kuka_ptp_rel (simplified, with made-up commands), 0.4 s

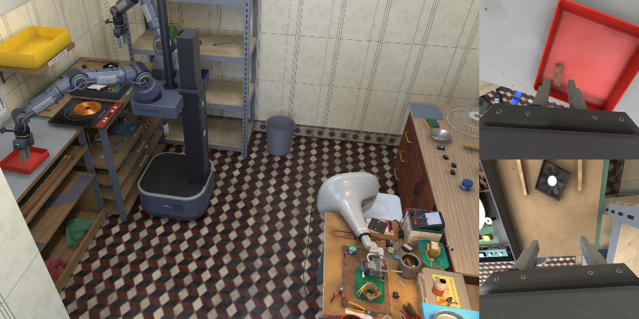R joints 9 26 -21 88 -9 58 -24, 455 -423 197, 0 2 -100, 2 -100 -2, 72. L joints 45 62 -13 32 -2 60 -39, 494 715 67, 13 15 -98, 19 -97 -13, 30. Torso joints 559. Base. Camera -837 2081 1316, 14 -77 -62, -98 -19 1

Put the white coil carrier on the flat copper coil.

R: PTP_REL {A1 1.98, A2 0.50, A3 3.78, A4 1.53, A5 2.56, A6 0.06, A7 -8.30}
R: GRIP(29.1)
L: PTP_REL {A1 -10.49, A2 -9.13, A3 -4.50, A4 22.16, A5 -0.05, A6 -7.50, A7 11.91}
L: GRIP(40.5)
